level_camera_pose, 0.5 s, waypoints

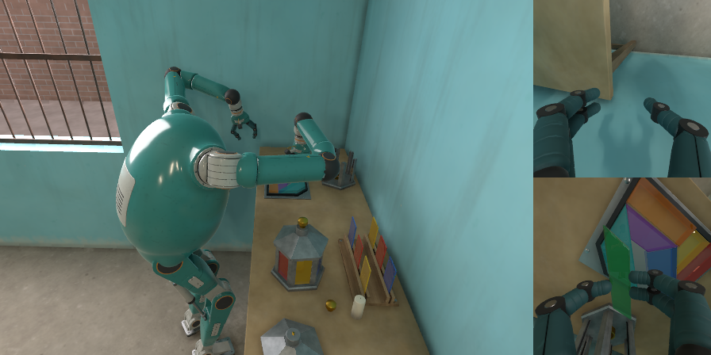R 155 722 1209, 0 100 -1, -60 1 80, 20, tips 0 -22 130, 12 16 131, -12 16 131. L -90 696 1518, 25 94 24, -97 25 4, 60, tips 0 39 145, 12 -38 147, -12 -38 147. Base. Camera 1627, 1 53 85, 100 -2 0
R539680552500600499440501580020t500500500i500500500m500500500 L478674630525594524403525504060t500500500i500500500m500500500 B500500500

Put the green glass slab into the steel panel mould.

R537688563500600500431500572006t500509495i500493497m500493497
